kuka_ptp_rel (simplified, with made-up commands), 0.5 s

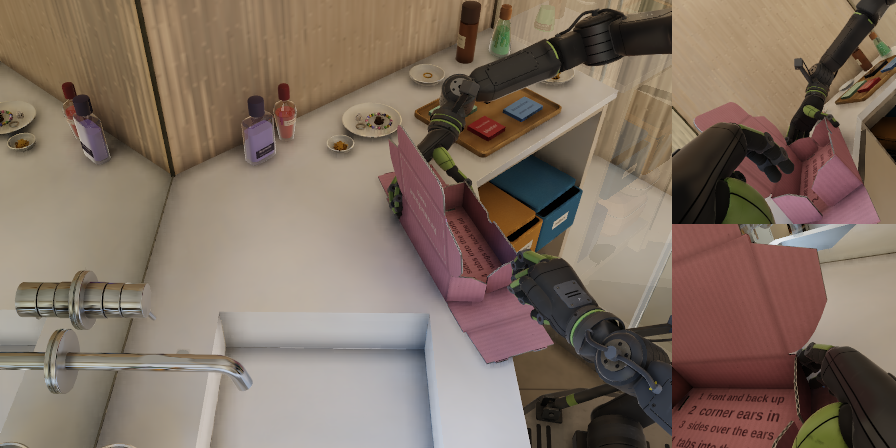R joints 38 51 -59 86 124 -44 -12, 455 -131 886, -37 74 -56, 90 44 -2, 96, tips 14 -21 118, 22 117 117, 6 115 122, -12 110 120, -27 104 102. L joints -2 75 -41 138 5 -1 40, 304 114 948, 33 -50 -80, -40 69 -60, 47, tips 15 -16 124, 24 -78 125, 6 -78 125, -10 -40 66, -21 -39 59. Torso joints 468. Base. Camera 456 831 1715, 13 -72 -68, -98 -18 0

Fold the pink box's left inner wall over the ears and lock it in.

R: PTP_REL {A1 -0.13, A2 -0.15, A3 0.03, A4 -0.25, A5 0.04, A6 -0.03, A7 -0.25}
R: SET_thumb({thumb_x -2.2, thumb_y 4.3, thumb_z 1.3})
R: SET_index({index_x 0.4, index_y -2.7, index_z 1.4})
R: SET_middle({middle_x -1.0, middle_y -3.0, middle_z 0.6})
R: SET_ring({ring_x 0.7, ring_y -2.3, ring_z 0.7})
L: PTP_REL {A1 -34.31, A2 -11.30, A3 28.32, A4 -2.38, A5 -9.33, A6 7.90, A7 -2.16}
L: GRIP(41.7)
L: SET_thumb({thumb_x 0.0, thumb_y -1.2, thumb_z 0.0})
L: SET_index({index_x 0.0, index_y 2.4, index_z 0.0})
L: SET_middle({middle_x 0.0, middle_y 1.8, middle_z 0.0})
L: SET_ring({ring_x 0.9, ring_y -1.0, ring_z 0.1})
SET_torso({t1 1.6})
